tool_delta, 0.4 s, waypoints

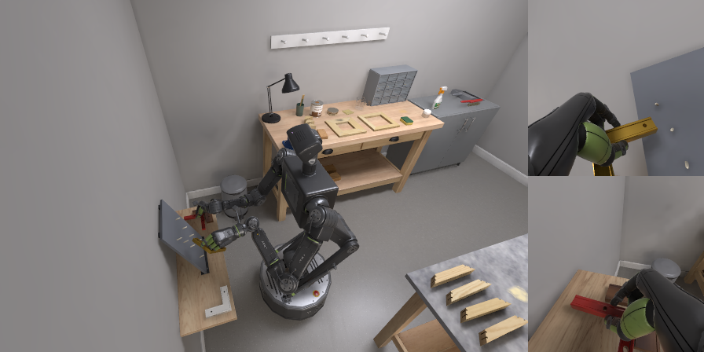R -392 1167 966, -54 83 -12, -21 0 98, 7, tips 16 31 124, 17 60 126, 6 45 63, -10 43 56, -22 41 51. L -256 978 638, -76 62 -18, 44 70 56, 11, tips 15 -29 124, 16 -64 125, 7 -45 63, -10 -43 56, -22 -42 51. Base. Camera 1227, 0 66 75, 100 0 0

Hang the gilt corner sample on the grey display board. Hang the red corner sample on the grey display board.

R500500500500500500493t502515495i502485495m500500500r500500499l500500500 L557474489499515549489t501486495i502514495m500500500r500500500l500500500
